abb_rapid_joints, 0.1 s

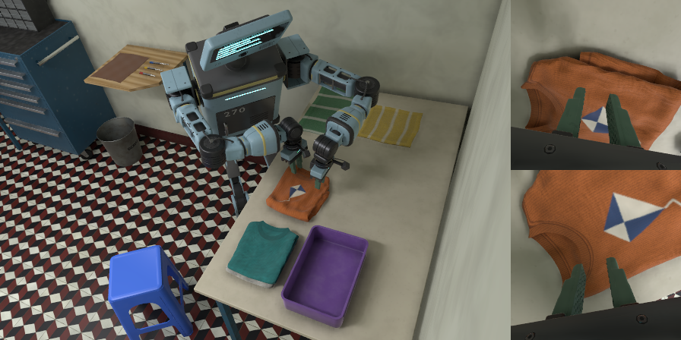R joints 109 -4 -95 94 -100 85 -109, 378 113 869, 4 2 -100, 48 -88 0, 27. L joints 109 38 -93 98 -88 83 100, 492 166 867, -11 -9 -99, 65 -76 -1, 27. Torso joints 414. Base. Camera 1556 -263 2118, -70 12 -70, 30 94 -13
T_ROB_R: MoveAbsJ [108.6,-4.1,-94.9,94.3,-100.1,85.2,-109.5], vmax, fine, tool0;
T_ROB_R: g_MoveTo 26.7;
T_ROB_L: MoveAbsJ [108.9,38.3,-92.9,98.3,-88.5,82.6,99.8], vmax, fine, tool0;
T_ROB_L: g_MoveTo 26.8;
Set_torso [413.6];
Set_base [0.0,0.0,0.0];

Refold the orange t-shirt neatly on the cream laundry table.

T_ROB_R: MoveAbsJ [108.9,-5.5,-93.7,94.5,-99.1,87.0,-100.6], vmax, fine, tool0;
T_ROB_R: g_MoveTo 35.8;
T_ROB_L: MoveAbsJ [109.2,36.7,-91.5,93.1,-85.6,83.9,95.0], vmax, fine, tool0;
T_ROB_L: g_MoveTo 35.8;
Set_base [0.0,-0.1,0.0];
